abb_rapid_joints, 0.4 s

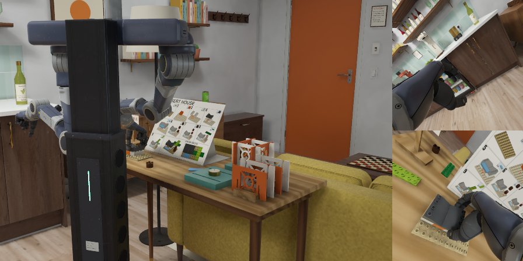R joints -42 54 -30 31 -13 -80 90, 525 154 45, -1 0 -100, 89 -46 -1, 60, tips 14 9 124, 24 83 125, 6 83 125, -10 43 56, -22 42 51. L joints -1 -3 62 108 4 -43 -2, 304 600 143, 22 39 -89, -45 -77 -45, 46, tips 15 -16 124, 24 -77 126, 6 -78 126, -10 -40 66, -21 -39 59. Torso joints 630. Base. Camera -1266 -660 523, 94 27 -20, 27 -96 0
T_ROB_R: MoveAbsJ [-41.6,53.6,-29.9,31.4,-13.2,-80.1,90.4], vmax, fine, tool0;
T_ROB_R: g_MoveTo 59.5;
T_ROB_R: Set_thumb [14.5,8.6,124.4];
T_ROB_R: Set_index [24.0,82.9,125.4];
T_ROB_R: Set_middle [6.3,83.3,125.2];
T_ROB_R: Set_ring [-9.8,43.0,56.2];
T_ROB_R: Set_little [-21.8,41.6,50.8];
T_ROB_L: MoveAbsJ [-0.6,-3.0,62.5,108.4,4.4,-43.4,-2.0], vmax, fine, tool0;
T_ROB_L: g_MoveTo 46.5;
T_ROB_L: Set_thumb [14.6,-15.9,124.4];
T_ROB_L: Set_index [23.9,-77.2,125.7];
T_ROB_L: Set_middle [6.4,-77.6,125.6];
T_ROB_L: Set_ring [-10.2,-40.4,65.7];
T_ROB_L: Set_little [-21.3,-39.4,59.5];
Set_torso [630.3];
Set_base [0.0,0.0,0.0];

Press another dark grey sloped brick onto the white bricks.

T_ROB_R: MoveAbsJ [-41.5,53.3,-29.9,31.9,-13.2,-80.3,90.3], vmax, fine, tool0;
T_ROB_R: g_MoveTo 73.1;
T_ROB_R: Set_thumb [14.6,1.2,124.4];
T_ROB_R: Set_index [24.1,90.7,125.4];
T_ROB_R: Set_middle [6.3,91.0,125.1];
T_ROB_R: Set_ring [-9.8,42.0,58.2];
T_ROB_R: Set_little [-21.8,41.1,53.3];
T_ROB_L: MoveAbsJ [-0.6,-3.1,62.4,108.5,4.4,-43.4,-1.9], vmax, fine, tool0;
T_ROB_L: g_MoveTo 46.2;
T_ROB_L: Set_thumb [14.8,-16.7,125.1];
T_ROB_L: Set_ring [-10.5,-41.0,64.8];
T_ROB_L: Set_little [-20.7,-39.5,58.9];
Set_base [-0.1,-0.1,0.0];
